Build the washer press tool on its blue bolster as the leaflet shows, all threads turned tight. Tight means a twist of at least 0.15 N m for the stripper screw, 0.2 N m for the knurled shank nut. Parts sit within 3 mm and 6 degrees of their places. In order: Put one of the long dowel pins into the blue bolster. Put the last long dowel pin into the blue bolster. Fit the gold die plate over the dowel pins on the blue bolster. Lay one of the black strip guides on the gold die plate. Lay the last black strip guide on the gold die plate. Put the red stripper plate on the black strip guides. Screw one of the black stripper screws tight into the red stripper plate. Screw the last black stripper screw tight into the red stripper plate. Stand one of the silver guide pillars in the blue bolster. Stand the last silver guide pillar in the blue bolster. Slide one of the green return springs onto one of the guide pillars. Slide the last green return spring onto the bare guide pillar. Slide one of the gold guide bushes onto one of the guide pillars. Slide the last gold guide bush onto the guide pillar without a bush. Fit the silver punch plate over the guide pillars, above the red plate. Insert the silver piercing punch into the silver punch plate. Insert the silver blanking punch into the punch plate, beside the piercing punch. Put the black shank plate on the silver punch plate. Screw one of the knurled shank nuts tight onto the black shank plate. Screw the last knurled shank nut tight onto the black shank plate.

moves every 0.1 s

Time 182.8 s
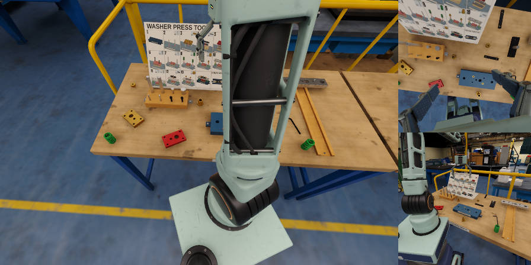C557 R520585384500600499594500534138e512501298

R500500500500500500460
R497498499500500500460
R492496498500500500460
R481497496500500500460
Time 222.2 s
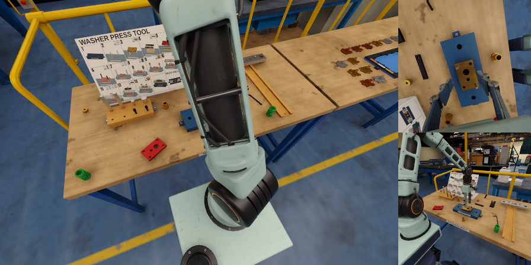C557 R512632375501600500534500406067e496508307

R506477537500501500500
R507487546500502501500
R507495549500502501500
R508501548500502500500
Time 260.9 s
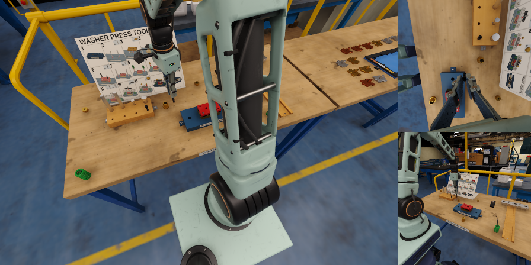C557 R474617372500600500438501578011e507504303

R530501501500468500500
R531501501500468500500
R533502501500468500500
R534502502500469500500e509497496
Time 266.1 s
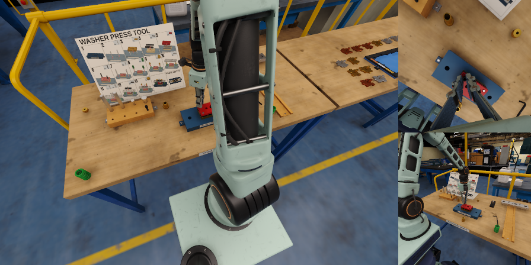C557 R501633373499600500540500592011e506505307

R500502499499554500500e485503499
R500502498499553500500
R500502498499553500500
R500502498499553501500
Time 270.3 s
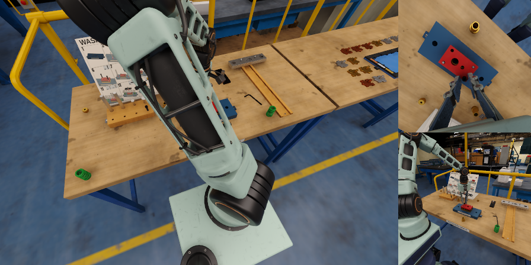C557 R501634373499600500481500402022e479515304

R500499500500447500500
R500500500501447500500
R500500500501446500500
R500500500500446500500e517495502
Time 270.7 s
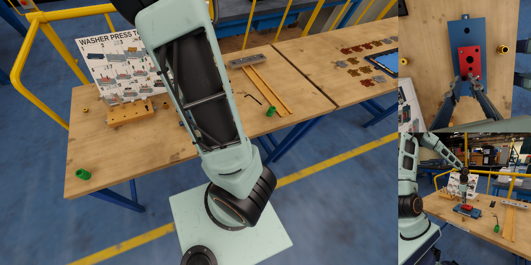C557 R501634373499600500558501418022e489510305

R500500500500447500500
R500500500501446500500
R501499500501447501500
R500500500500447500500
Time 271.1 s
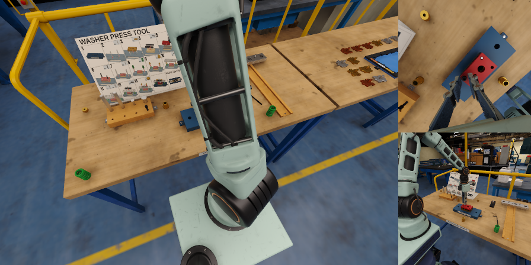C557 R501634373498600499599502485022e496508306

R500500501500447500500
R500500500501447500500e510498503
R500500500501447500500
R499500499500447500500
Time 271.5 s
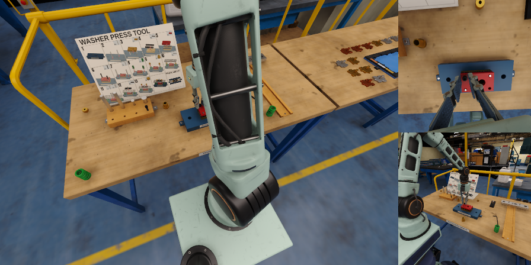C557 R501634373499600499579501561022e501507307

R500500500500447500500
R501500500501447500500
R500500500501446500500
R500500500500447500500
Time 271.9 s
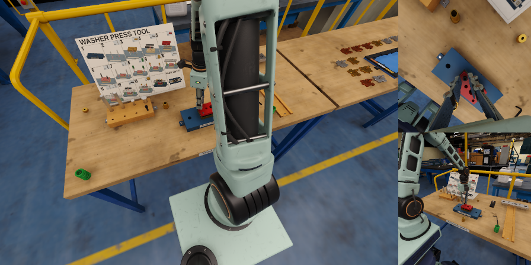C557 R501634373499600499511501599022e506506308

R500500501500447500500
R500500500501448501500
R500500500501447501500e507499500
R501500500501447500500
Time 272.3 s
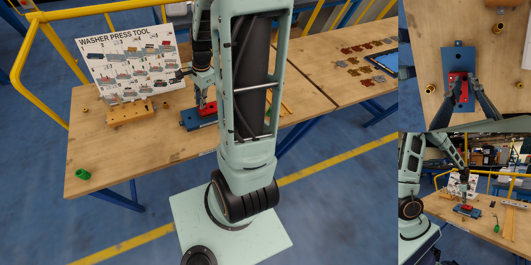C557 R501634373499600499436500577022e510505309

R500500500501447500500
R500500500501446500500
R500500500501448500485
R500500500500458500500
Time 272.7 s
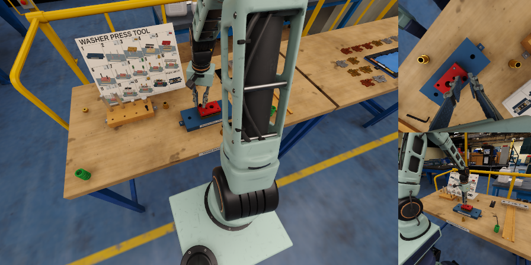C557 R501634373499600500401500511019e515505309

R500500500500469500500
R500500500500484500500
hold
hold
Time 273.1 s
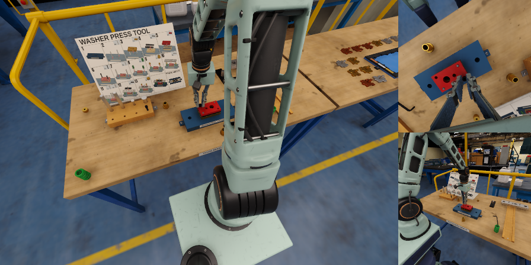C557 R501634373499600499401499490012e516505310

hold
hold
R500500500500515500500
R500500499500530500500
R500500500500542500500
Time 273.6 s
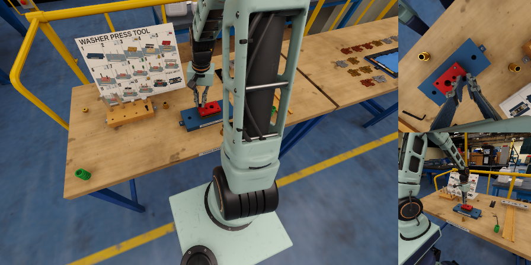C557 R501634373499600500402499520012e515505309

R501500500499549500500
R501500500499552500500
R501500500499553500500
R501500500499554499500
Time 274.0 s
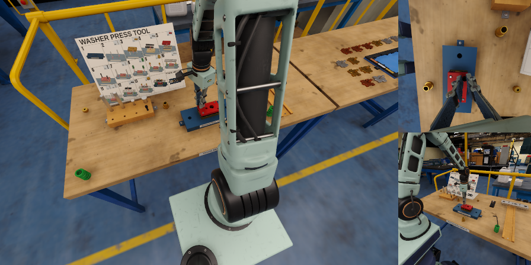C557 R501634373499600499445500584012e512505309

R501500500499553499500
R501500500499553499500
R501500500499554500500
R501500500499554500500
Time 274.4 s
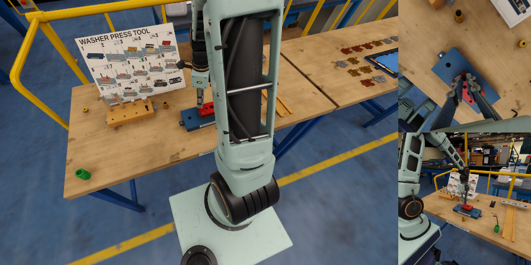C557 R501634373499600499522501597012e508506308

R501500500499553499500
R501500500499553499500e486502498
R501500500499553500500
R501500500499554500500
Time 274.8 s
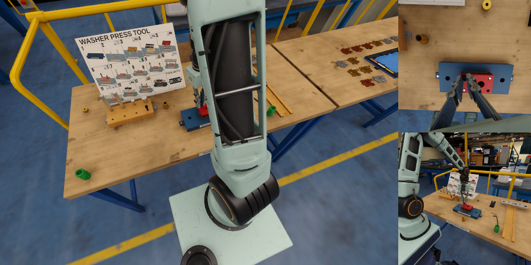C557 R501634373499600499586502552012e503506308

R501500500499554500500
R501501500499553499500
R501501500499554499500
R501501500500554500500e483504497
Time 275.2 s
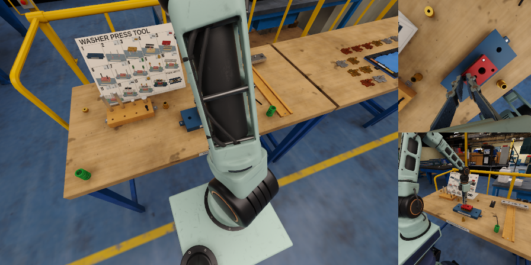C557 R501634373499600499596501474012e498508307

R501501500500553500500
R500501500499552499500
R500501500499553499500
R501501500499553500500
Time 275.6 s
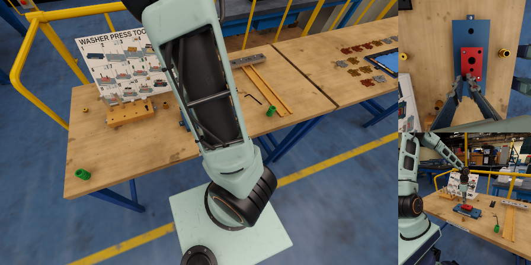C557 R501634373499600499549500413012e491510306

R501501500499553500500
R500501500499554499500
R500501500499553499500e476511497
R500501500499553499500
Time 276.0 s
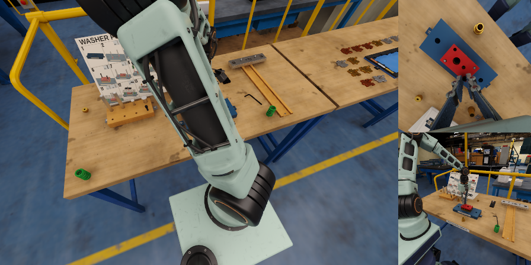C557 R501634373498600499470499405012e483513305

R501501500499553499500
R501501500499553499500
R501501500499553499500
R501501500499553499500e474518499
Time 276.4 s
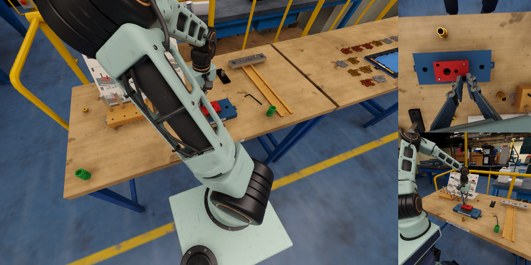C557 R501634373499600499411499455012e473518304

R501501500500554499500
R501501500500553499500
R501501500499552499500
R501501500499543499500
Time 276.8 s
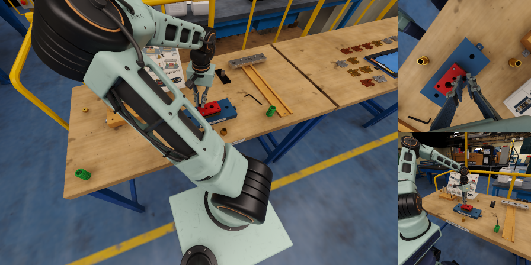C557 R502634373499600500405500530012e464526304

R501501500499530499500e482520502
R501501500500516500500
hold
hold
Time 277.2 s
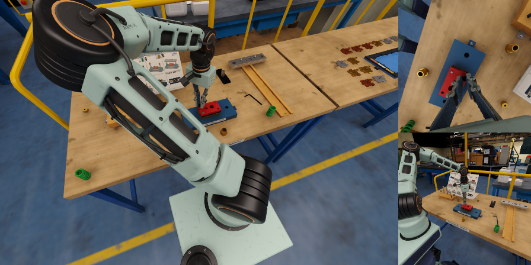C557 R501634374499600500413499550012e459531304

R501501500500485499510e502498500
R501501500500469499500
R501501500500457500500
R500501500500450500500
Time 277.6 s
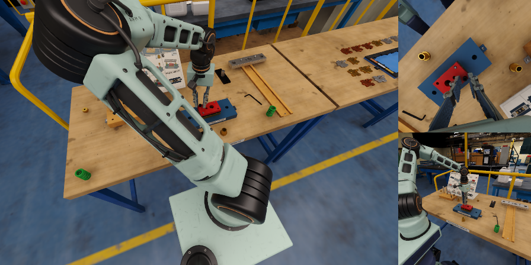C557 R502634373500600499400500503022e463528304

R500500500501448500500
R499499500501446500500e520482499
R500499500501446500500
R500500500501446500500
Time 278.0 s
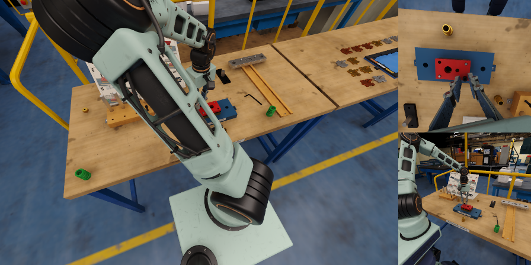C557 R502634374500600500429500430022e472520304

R500500500500447500500
R500500500500447500500
R500500500501447500500
R500499499501447500500e520490501
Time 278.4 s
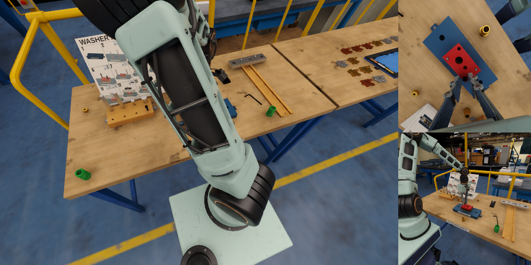C557 R501634373499600500501500400022e482513305

R500499499500448500500
R500500500500447500500
R500500501501447500500
R500500500501447500500
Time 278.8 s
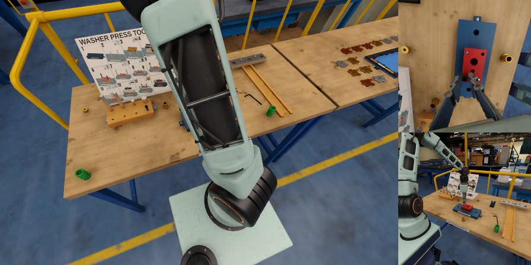C557 R501634374499600500573501432022e490510306

R500500499500447500500
R500500500500447500500
R500500501501447500500e512497502
R500500500501447500500
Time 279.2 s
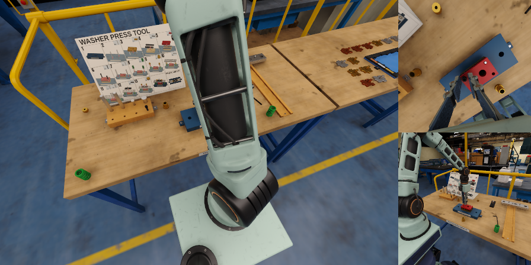C557 R501634373499600500600501505022e497508307

R500500499500447500500
R500500500500447500500
R500500500501446500500
R500500500501447500500
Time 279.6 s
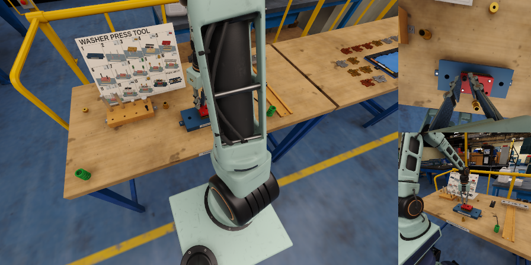C557 R501634373499600499566501575022e503506308

R500500500501447500500
R500500500500447500500
R500500500500446500500e507499501
R500499500501446500500
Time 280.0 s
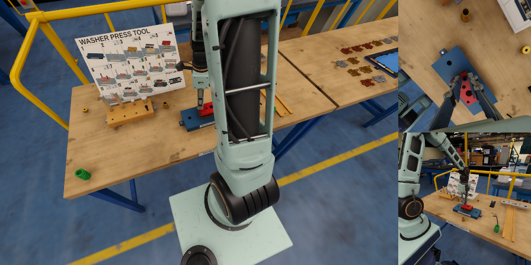C557 R501634373499600499491501600022e507506309

R500500500501446500500
R500500500501447500500
R500500500501447500500
R500500500500447500500
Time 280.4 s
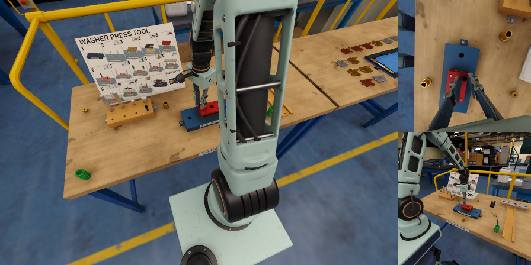C557 R501634373500600499422500562022e512505309

R500500500500446500500
R500500500501449500485
R500500499501459500500
R500500499500470500500
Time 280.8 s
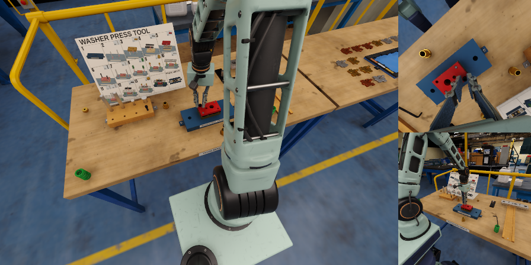C557 R501634373500600500400500499012e516505310

R500500500500484500500
hold
R500500500500499500500
R500501500500500500500
hold
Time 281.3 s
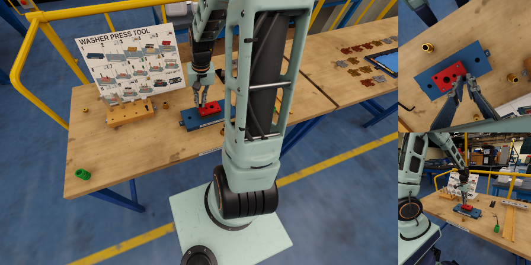C557 R501634373500600500401500490011e517505310

hold
R500501500500515500500
R500501500500531500500
R501501500500543500500
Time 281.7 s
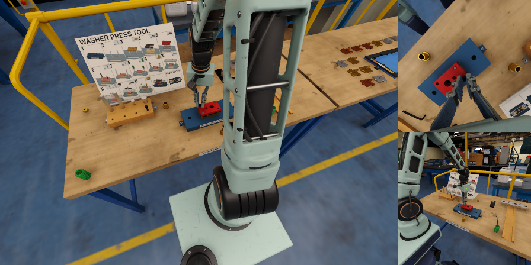C557 R501634373500600500402500519011e516505310

R501501500500550500500
R501501500499554500500
R501501500499554500500
R501501500499555500500
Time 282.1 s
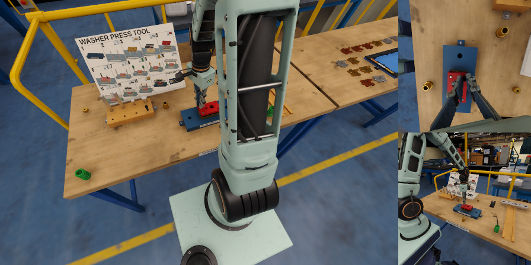C557 R501634373500600500444500583011e512505309

R501501500500555500500e486501499
R501501500500554500500
R501501500499554499500
R501501500499554500500
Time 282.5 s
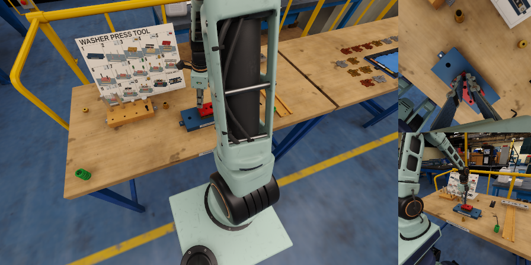C557 R501634373500600499522501598011e507506308

R501501500499553500500
R501501500499553500500
R501502499499553499500
R501502499500554499500
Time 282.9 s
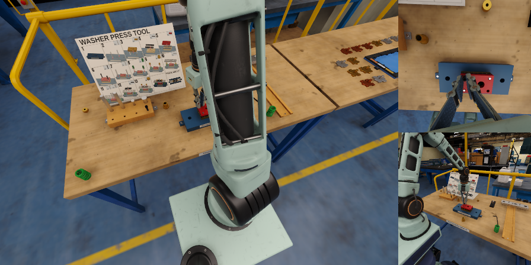C557 R501634374500600499585501552011e503506308

R501502499500554500500e484504498
R501502499499553500500
R501502499499553500500
R501502499499553500500
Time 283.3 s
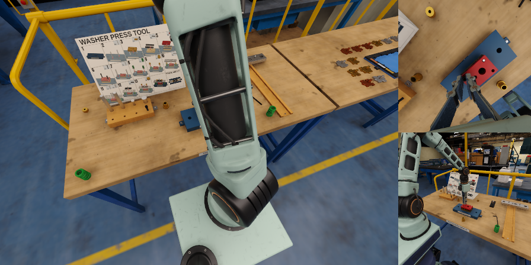C557 R501634374499600500597501474011e497508307

R501502499499554500500
R500502499499553500500
R500502499499554500500
R500502500499554500500e478509498
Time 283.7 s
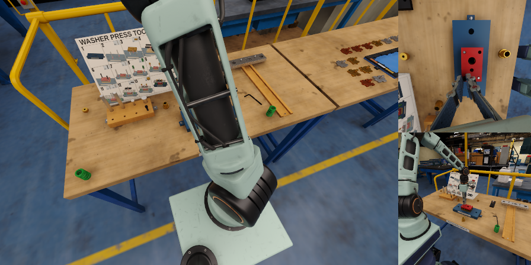C557 R501634373499600499549500413011e490510306

R500502500499554500500
R500502500500553499500
R500502500500553499500
R500502500499554500500
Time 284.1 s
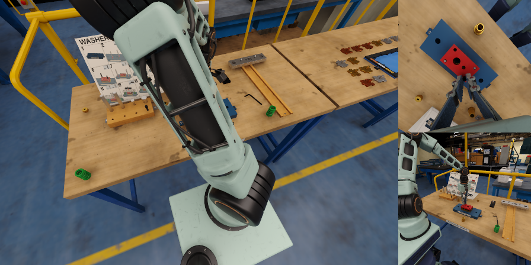C557 R502634373499600500471500404011e482513305

R500502500499553500500
R500502500499554500500e473517499
R500502500500554499500
R500502500500554499500
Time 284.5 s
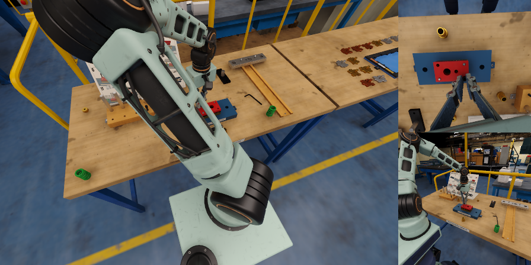C557 R502634373499600500411499455011e472520304

R500502501499553499500
R501503501499554500500
R501503501500551500500
R501503500500542499500
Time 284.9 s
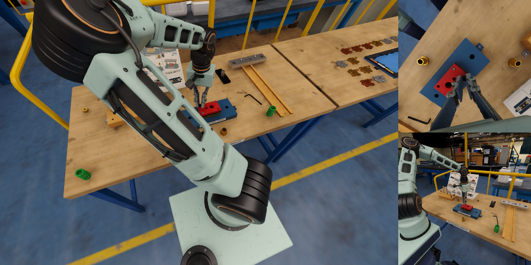C557 R501634374499600500405499530011e463527304

R501502501500530499500e484517501
R501502501500516499500
R501502501500506499500
hold
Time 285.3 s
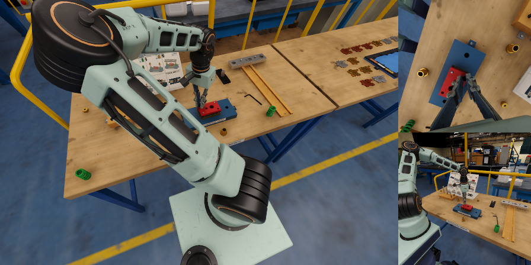C557 R501634374500600500413500550011e459532304

hold
R500500500500500500500
hold
hold
hold
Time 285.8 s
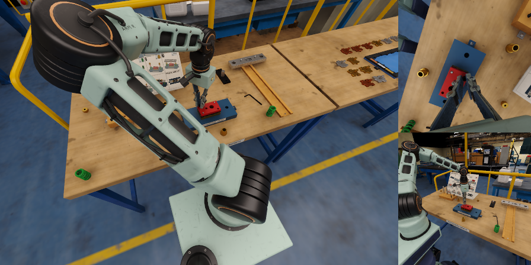C557 R501634373500600500413500550011e459532304

R501501501500485500511
R501502501500469500500
R501503500500457500500
R500501500501450500500
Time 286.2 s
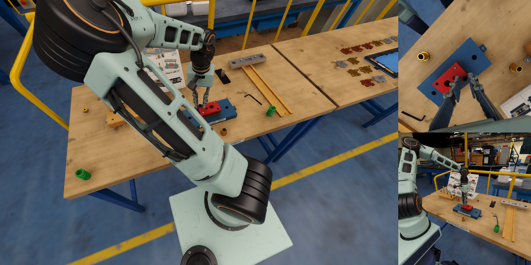C557 R502635373500600500400500503022e463527304

R500499500501447500500
R500499500501446499500e519483499
R500500500500447499500
R499500500500448500500
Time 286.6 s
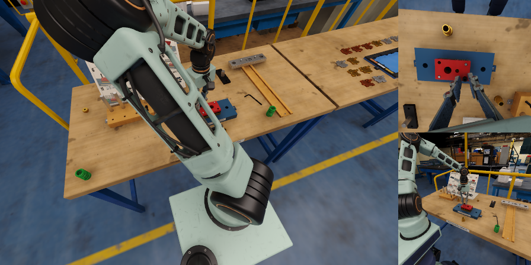C557 R502635373500600500429500430022e472520304

R500500500500447500500
R500500500501447500500
R500500500501447500500
R500499500500446500500e520490501
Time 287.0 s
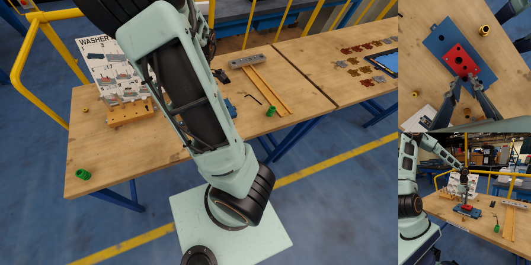C557 R502635373499600500502500400022e482513305

R500499500500447500500
R500500500500447500500
R500500500501446500500
R500500500501447500500
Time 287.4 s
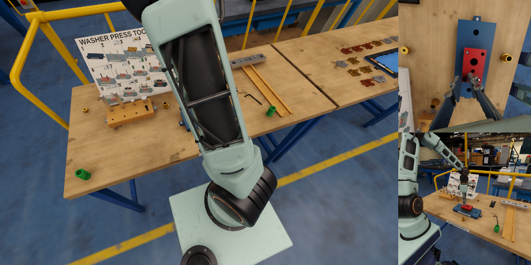C557 R501635373499600500573501431022e490510306

R500500499500446500500
R500500500500446500500e513496503
R500500500500446500500
R500500500501447500500
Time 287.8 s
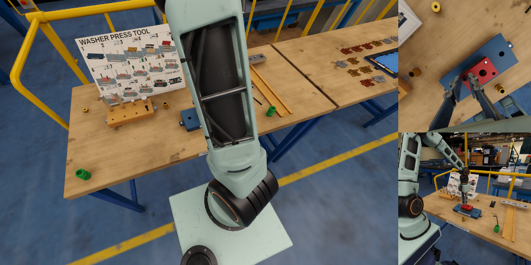C557 R501635373499600499600501505022e497508307

R500500500501447500500
R500500500500447499500
R500500500500447499500
R500500500500447500500
